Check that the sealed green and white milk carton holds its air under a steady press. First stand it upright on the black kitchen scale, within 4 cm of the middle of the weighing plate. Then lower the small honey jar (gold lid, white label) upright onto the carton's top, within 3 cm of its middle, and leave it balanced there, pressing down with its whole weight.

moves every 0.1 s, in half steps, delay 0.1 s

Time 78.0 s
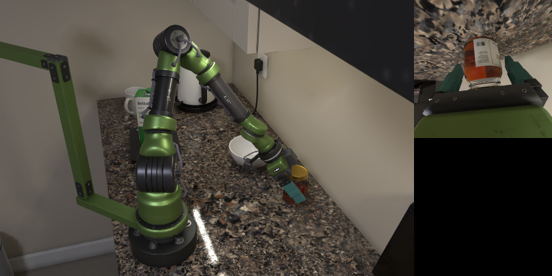C531 R566681480560578486523500597094e481577491

R500500498500516500500e514492486
Re506496494
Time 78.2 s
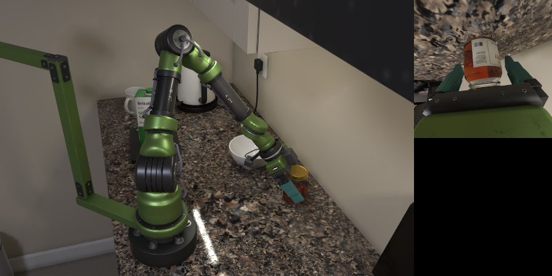C531 R566681480559578481531500595094e482576489

hold
hold
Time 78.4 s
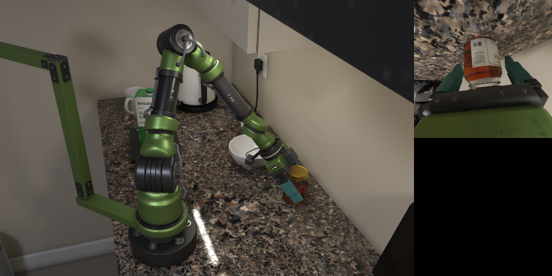C531 R566681480559578480532500595094e483576489

R502500500
R504500498500500500460
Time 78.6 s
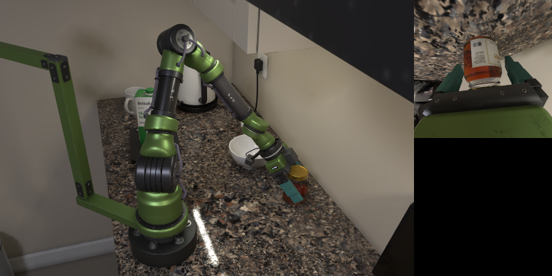C531 R566681480559578480532500595094e483576489

R504500498500500500460
R502500500500500500460
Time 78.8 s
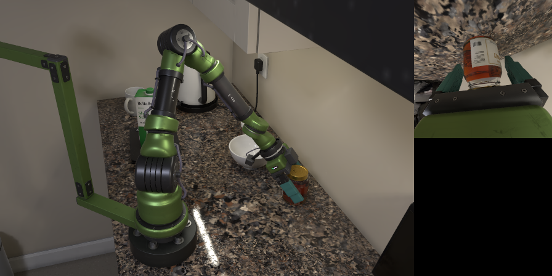C531 R567681479559578480532500595094e483576489

hold
hold
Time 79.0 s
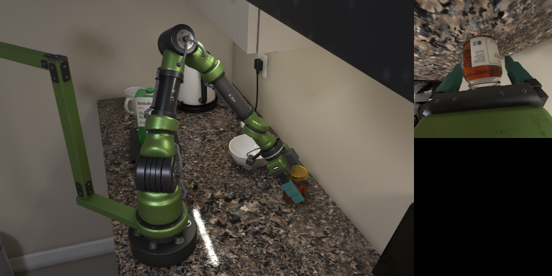C531 R567681479559578480532500595088e483576489

R500500500500500500468
hold
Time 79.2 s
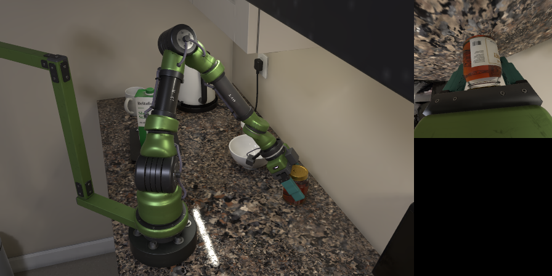C531 R567681479559578480532500595072e483576489

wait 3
R500488500
R500474500
